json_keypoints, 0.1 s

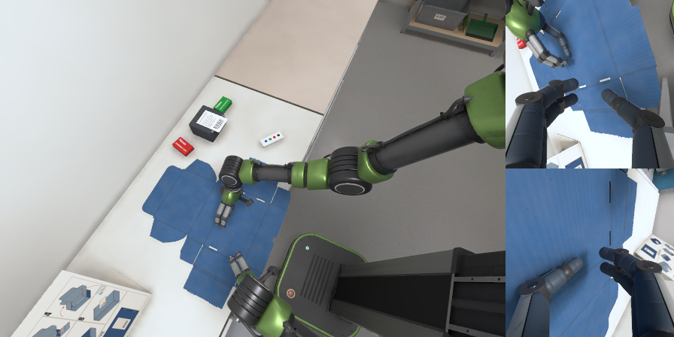R 535 17 29, -2 77 -64, -1 64 77, 22, tips 0 -18 145, 12 21 147, -12 21 147. L 398 126 121, 51 -36 -78, -68 39 -62, 31, tips 0 25 145, 12 -23 147, -12 -23 147. Base. Camera 323 132 903, 21 -37 -91, -90 -43 -4
{"right": {"points": [536.3, -75.0, 106.1, 534.7, 3.6, 13.0, 534.3, 30.6, 45.3], "thumb": [0.0, -18.2, 144.6], "index": [11.5, 21.1, 146.5], "middle": [-11.5, 21.1, 146.5]}, "left": {"points": [336.6, 168.9, 214.7, 381.1, 135.9, 105.3, 415.6, 116.2, 137.1], "thumb": [0.0, 24.6, 145.4], "index": [11.5, -23.4, 146.8], "middle": [-11.5, -23.4, 146.8]}, "base": [0.0, 0.0, 0.000]}

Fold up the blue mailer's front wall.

{"right": {"points": [535.0, -74.5, 98.1, 533.6, 2.3, 3.0, 533.1, 32.2, 38.6], "thumb": [0.0, -22.4, 145.9], "index": [11.5, 21.4, 146.6], "middle": [-11.5, 21.4, 146.6]}, "left": {"points": [319.0, 109.9, 188.1, 372.2, 91.6, 79.0, 409.8, 78.7, 111.6], "thumb": [0.0, 24.9, 145.4], "index": [11.5, -23.7, 146.9], "middle": [-11.5, -23.7, 146.9]}}
